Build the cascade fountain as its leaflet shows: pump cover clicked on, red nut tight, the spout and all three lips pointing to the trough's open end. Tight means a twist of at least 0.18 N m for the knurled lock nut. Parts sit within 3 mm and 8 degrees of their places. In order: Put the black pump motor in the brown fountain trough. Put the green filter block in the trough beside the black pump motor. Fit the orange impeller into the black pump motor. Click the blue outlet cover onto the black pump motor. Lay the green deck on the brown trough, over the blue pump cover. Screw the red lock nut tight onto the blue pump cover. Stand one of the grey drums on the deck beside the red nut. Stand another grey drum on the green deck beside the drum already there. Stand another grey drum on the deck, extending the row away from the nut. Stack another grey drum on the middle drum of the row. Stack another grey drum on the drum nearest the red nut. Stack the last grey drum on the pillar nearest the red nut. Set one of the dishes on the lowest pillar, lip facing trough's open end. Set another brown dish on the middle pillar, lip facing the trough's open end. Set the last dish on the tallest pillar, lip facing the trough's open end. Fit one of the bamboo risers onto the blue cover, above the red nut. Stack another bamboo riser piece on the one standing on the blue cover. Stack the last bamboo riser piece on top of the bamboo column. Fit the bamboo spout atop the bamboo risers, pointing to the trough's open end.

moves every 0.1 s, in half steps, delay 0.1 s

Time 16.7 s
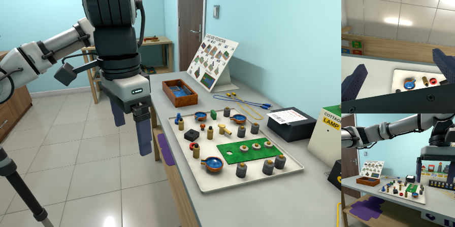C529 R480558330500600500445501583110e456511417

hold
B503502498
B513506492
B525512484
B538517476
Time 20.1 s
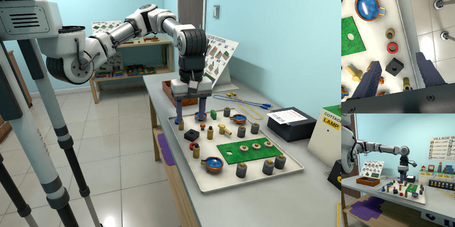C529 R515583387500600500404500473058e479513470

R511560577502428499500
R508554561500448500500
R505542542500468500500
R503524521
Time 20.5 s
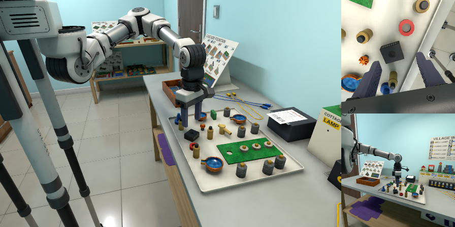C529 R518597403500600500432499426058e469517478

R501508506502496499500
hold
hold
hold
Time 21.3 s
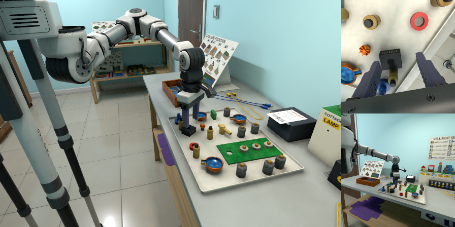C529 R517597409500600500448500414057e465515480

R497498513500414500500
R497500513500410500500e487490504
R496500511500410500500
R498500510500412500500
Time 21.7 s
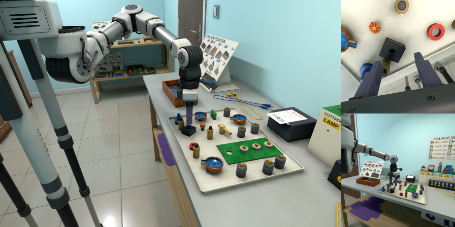C529 R516597412500600500510500400053e462513480

R498502510500418500500e490508507
R498506510502426499500e493526512
R497510508500442500500e494522510
R498512505500460500500
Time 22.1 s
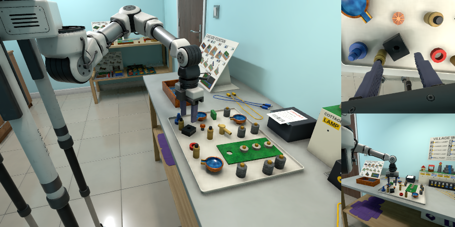C529 R516598414500600500562500422053e460515482

R499508503500480500500
hold
hold
R504494500500524500500
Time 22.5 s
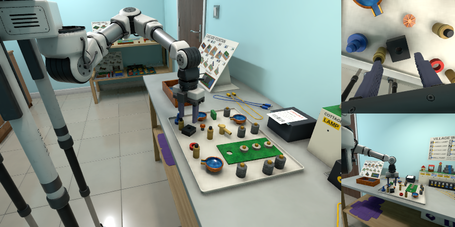C529 R516599414500600500572500431053e460515482

R506490499500550500500
R504492500500572500500
R503498501500588500500
R500502500500596500500
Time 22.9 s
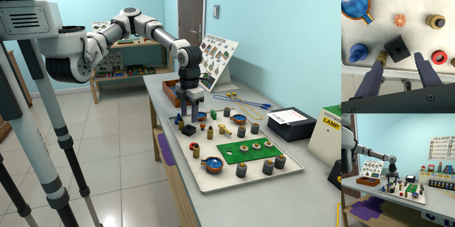C529 R517598414500600500547500412053e460516482

R500502500500600500505
R500502500500600500500
R500502500500598500500
R500504500500584500500
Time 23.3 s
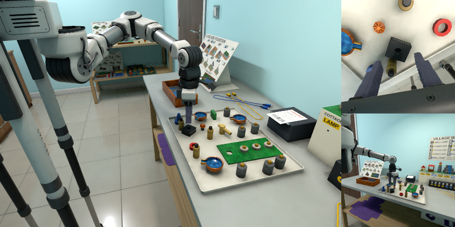C529 R517598414500600500468500405053e461520483

R500506500500564500500
R500504500500536500500
R500502500
hold
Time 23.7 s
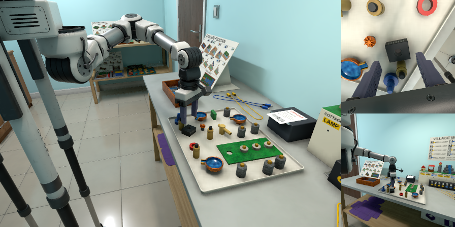C529 R517599414500600500434500424058e461521483

hold
hold
hold
R500518500
R500536500
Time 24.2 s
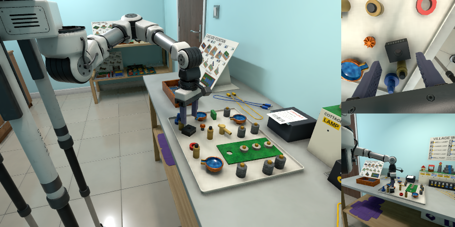C529 R517600414500600500434500425058e461522483

R500548500500502500500
R500546500
R497538499
R500526500
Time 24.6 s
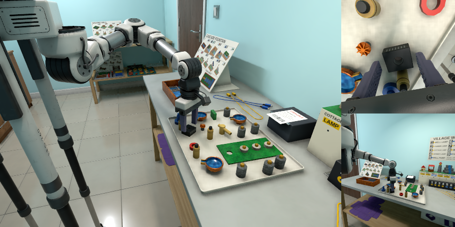C529 R517610414500600500434500425058e463527484

R500514500
hold
hold
R500498500500500500475
hold
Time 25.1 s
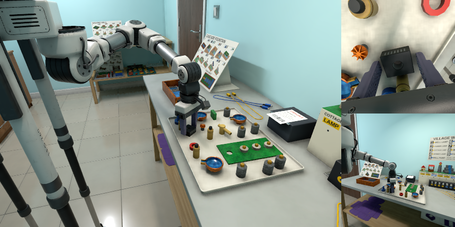C529 R517611414500600500434500425058e463527484

hold
hold
hold
hold
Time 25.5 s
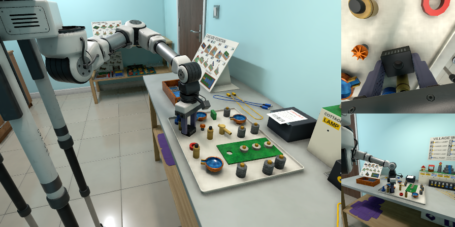C529 R517611414500600500434500425045e463527483

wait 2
R500466500
R500428500e487468500
R500396500
R500384504498496501500
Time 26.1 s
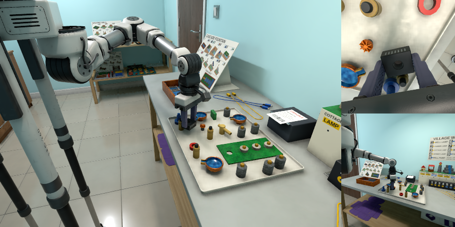C529 R517601414500600500433500425045e462524484

R497390530500486500500
R492410562501472502500
R489450595501452502500
R486488616500436500500
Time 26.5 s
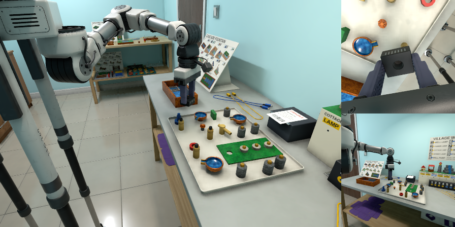C529 R515580426500600500450500413045e447512486

R485512628500424500500
R483516629500416500500
R483516624500410500500
R484516622503406501500
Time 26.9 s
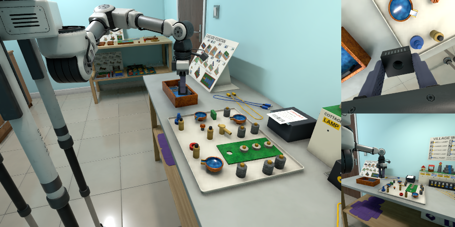C529 R512583453500600499509499400045e429511489

R485516619503406501500e452500501
R486514616502408499500
R484514617502408499500
R484514617501406502500
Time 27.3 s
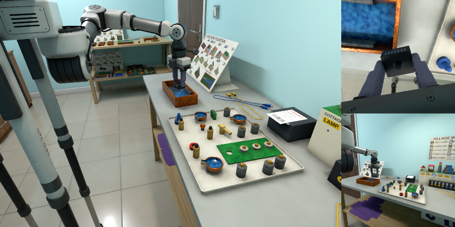C529 R510585475500600500564499423045e422512489

R483516620501408502500
R485516623502410499500
R484516626502416499500
R483516624502424499500
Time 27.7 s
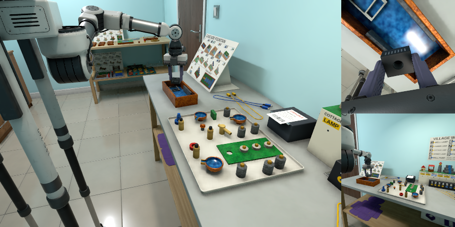C529 R507589504500600499599500488045e419513489

R486518612503436501500
R489518595503452501500
R492522571502470499500
R495522545500486500500
